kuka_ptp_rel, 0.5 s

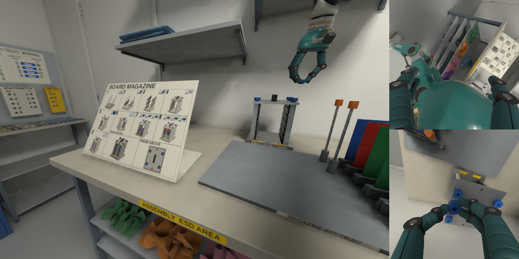R joints 64 129 -66 79 114 -82 -64, 242 -723 278, 10 -15 -98, 82 57 0, 15, tips 0 -18 145, 12 15 146, -12 15 146. L joints -53 30 52 131 -61 87 -59, 93 363 85, 40 -71 -58, 61 -27 75, 126, tips 0 75 145, 12 -74 147, -12 -74 147. Torso joints 478. Base. Head -46 16. Camera 172 -67 230, 67 -69 -28, -72 -70 0

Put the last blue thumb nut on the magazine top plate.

R: PTP_REL {A1 0.14, A2 0.58, A3 -0.34, A4 0.52, A5 0.26, A6 0.24, A7 -0.09}
R: GRIP(0.6)
L: PTP_REL {A1 -0.24, A2 -0.33, A3 0.13, A4 -0.15, A5 0.13, A6 0.28, A7 -0.51}
SET_base({forward 47.7, left -20.7, turn_left 6.17})
